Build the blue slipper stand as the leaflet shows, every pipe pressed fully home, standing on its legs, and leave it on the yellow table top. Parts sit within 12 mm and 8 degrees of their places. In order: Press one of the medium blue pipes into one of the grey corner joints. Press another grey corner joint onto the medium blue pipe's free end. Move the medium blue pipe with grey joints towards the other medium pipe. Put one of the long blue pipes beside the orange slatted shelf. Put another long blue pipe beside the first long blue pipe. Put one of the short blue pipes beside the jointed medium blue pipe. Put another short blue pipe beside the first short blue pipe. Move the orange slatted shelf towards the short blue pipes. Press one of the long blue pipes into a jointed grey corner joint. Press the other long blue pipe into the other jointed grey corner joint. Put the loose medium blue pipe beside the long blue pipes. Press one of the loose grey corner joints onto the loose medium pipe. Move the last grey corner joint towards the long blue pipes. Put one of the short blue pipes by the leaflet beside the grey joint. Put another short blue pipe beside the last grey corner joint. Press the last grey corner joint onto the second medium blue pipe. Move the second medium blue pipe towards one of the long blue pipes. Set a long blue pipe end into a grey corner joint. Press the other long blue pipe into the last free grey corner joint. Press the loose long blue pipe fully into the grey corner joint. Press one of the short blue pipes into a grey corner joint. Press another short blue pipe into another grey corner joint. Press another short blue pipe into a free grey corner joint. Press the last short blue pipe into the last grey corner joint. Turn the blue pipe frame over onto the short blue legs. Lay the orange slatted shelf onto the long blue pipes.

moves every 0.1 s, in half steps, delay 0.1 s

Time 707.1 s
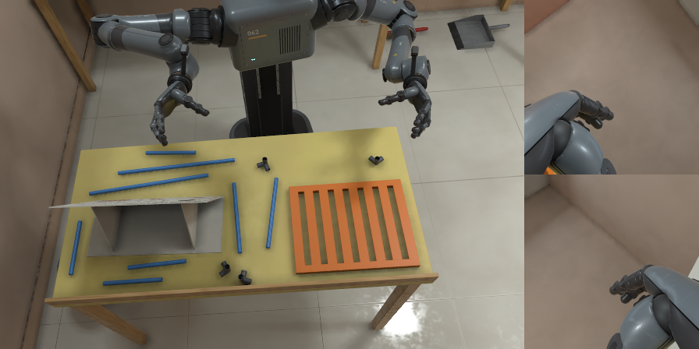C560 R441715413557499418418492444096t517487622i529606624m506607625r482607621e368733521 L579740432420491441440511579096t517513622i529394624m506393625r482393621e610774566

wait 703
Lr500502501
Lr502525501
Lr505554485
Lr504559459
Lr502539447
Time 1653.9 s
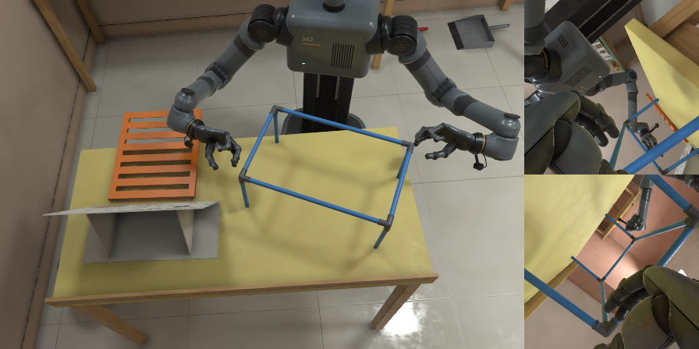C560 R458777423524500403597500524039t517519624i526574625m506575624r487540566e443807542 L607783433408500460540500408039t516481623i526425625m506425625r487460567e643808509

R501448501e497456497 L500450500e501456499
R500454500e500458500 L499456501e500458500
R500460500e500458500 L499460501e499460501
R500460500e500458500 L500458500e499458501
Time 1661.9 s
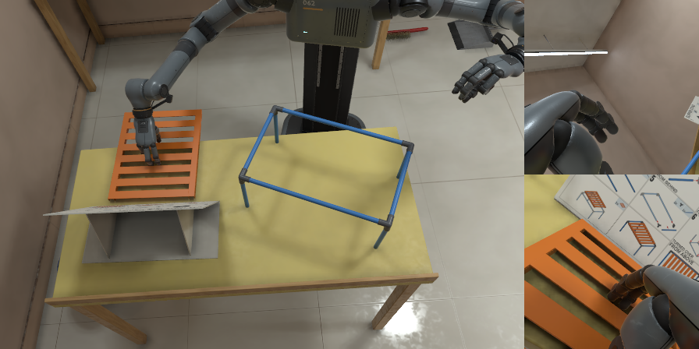C560 R393812459500600499500499400078t516500624i528594625m506593624r487540566e437769559 L611713424436564458554576535051t516487623i527419625m506419625r487460567e668741527

hold
Rt500499500
Rm500503501
hold
Rt500501500i500499500m500498501
Rt500503500i500496500m500496500
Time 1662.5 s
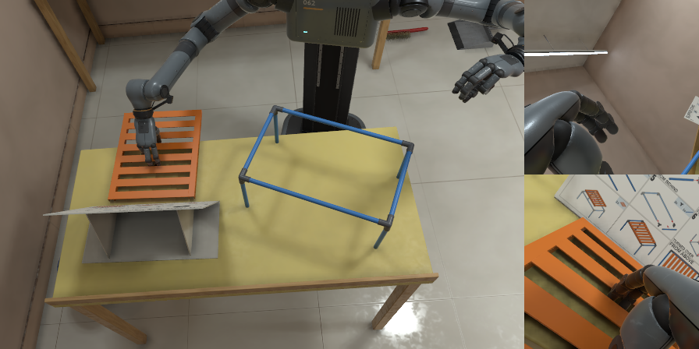C560 R393813459499600499500499400077t517500624i528594625m506593625r487540566e438769559 L611713424436564458554576535051t516487623i527419625m506419625r487460567e668741527

Rm500500499
Rt500503500i500496500
R501502501t500498500i500501500m500502500 L500498500
Rt500510500i500496500m500494500r500500499
Rt501523499i499489500m500487499r500500497
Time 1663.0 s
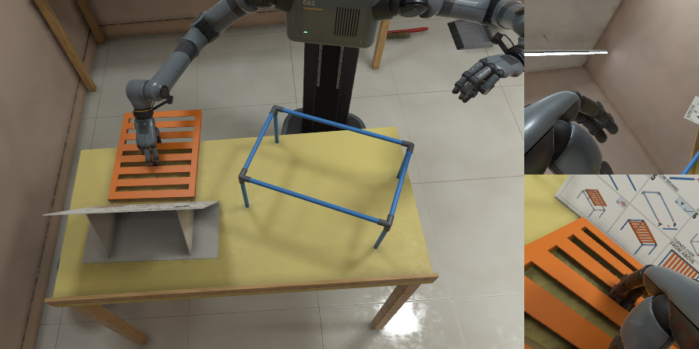C560 R393813459500600499499499400074t517502624i528592625m506592624r487540566e438769559 L611712424436564458554576535051t516487623i527419625m506419625r487460567e669741527

Rt502534497i499483500m500482498
Rr500500497
Rt502533495i499482499m500481497r500500497
hold
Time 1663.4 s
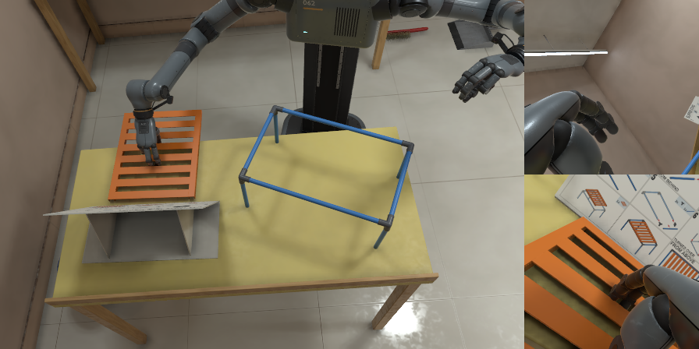C560 R393813459500600499499499400068t516506624i528590625m506590624r487540563e438769559 L611712424436564458554576535051t516487623i527419625m506419625r487460567e669741527

Rr500500497
hold
Rt503532496i499483500r500501497
R500496500
R500488500
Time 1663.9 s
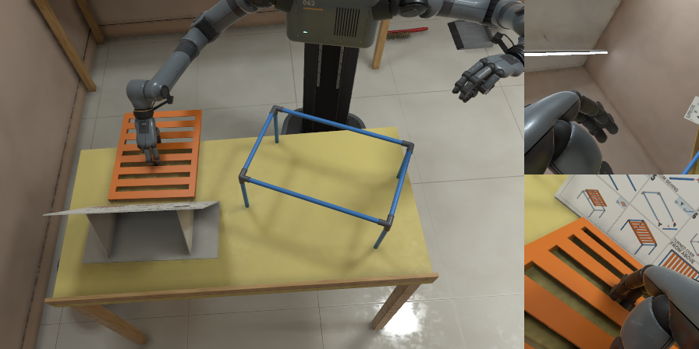C560 R393813459500600499499499400068t516506624i528590625m506590624r487541558e438769560 L611712424436564458554576535051t516487623i527419625m506419625r487460567e669741527

R500476500r500501499
R500466500
R500462500
R500462500r500501499
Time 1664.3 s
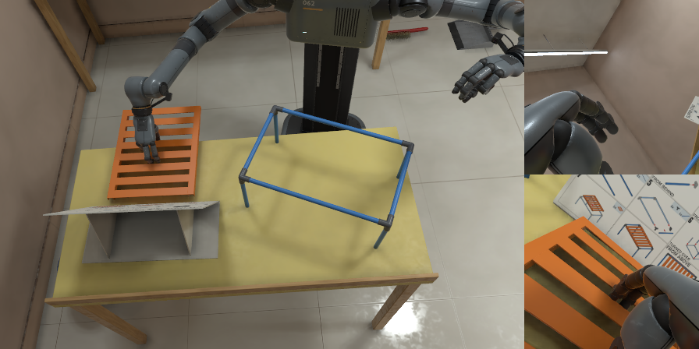C560 R393808459500600500500500400068t516506624i527590625m506590624r487542557e436767560 L611712424436565458554576535051t516487623i527419625m506419625r487460567e669741527

R501472499
R500482500
hold
hold
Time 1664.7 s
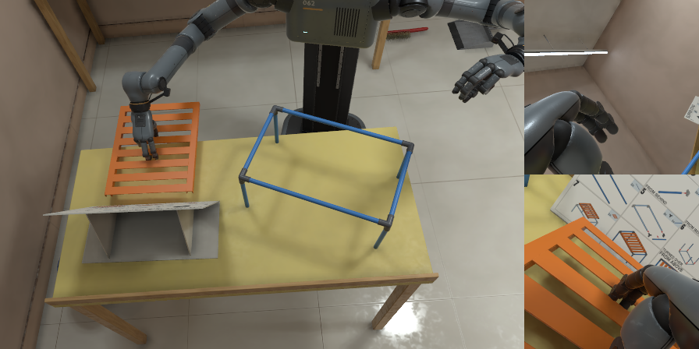C560 R393804459500600500500500400068t516506624i527590625m506590624r486543556e435766560 L611712424436565458554576535051t516487623i527419625m506419625r487460567e669741527

R500498500
hold
R500496500
R503490500500498500500
R504480498
R508466500500496500500
